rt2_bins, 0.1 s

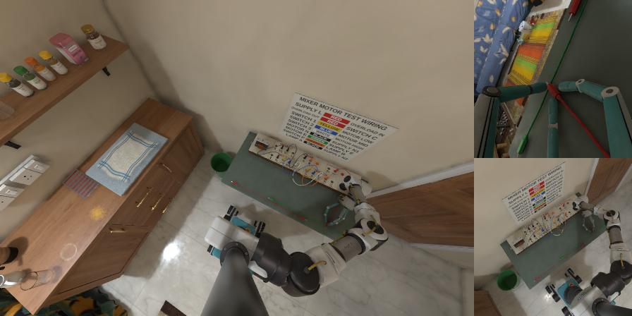R 368 -475 776, -81 16 -57, 56 -11 -82, 22, tips 0 -17 199, 15 8 199, -15 9 199. Base. Camera 55 18 1871, 37 20 -91, 46 -89 -1

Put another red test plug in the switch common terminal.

0 128 128 128 128 128 128 230 128 131 128 126 126 128 131 127 128 128 128 128
